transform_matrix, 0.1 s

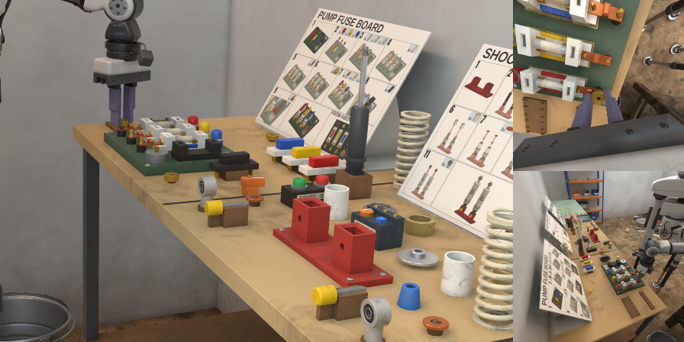R 599 -41 826, 0 0 -100, -99 14 0, 23. Base. Camera -728 -1085 1208, 84 46 -28, 50 -87 6
matrix: -0.144 -0.990 -0.002 0.599 -0.990 0.144 0.001 -0.041 0.000 0.002 -1.000 0.826; gripper: 0.023
base: 0.000 0.000 0.000

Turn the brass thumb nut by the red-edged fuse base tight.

matrix: -0.616 -0.788 -0.001 0.598 -0.788 0.616 -0.003 -0.041 0.003 -0.001 -1.000 0.826; gripper: 0.000
